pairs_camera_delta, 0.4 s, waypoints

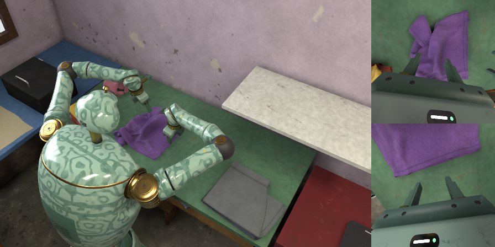R -54 63 1606, -4 50 87, 61 -68 42, 60. L -197 -88 1680, 24 55 80, 57 59 -57, 60. Base. Camera 1296, 0 -69 -72

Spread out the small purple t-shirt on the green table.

R: position x=-50 y=+22 z=-26 rotation rx=-5.9 ry=+16.0 rz=+22.2 | L: position x=+87 y=-9 z=+29 rotation rx=+2.5 ry=+12.7 rz=+6.3 | base forward=+0 left=+0 turn_left=+0.0
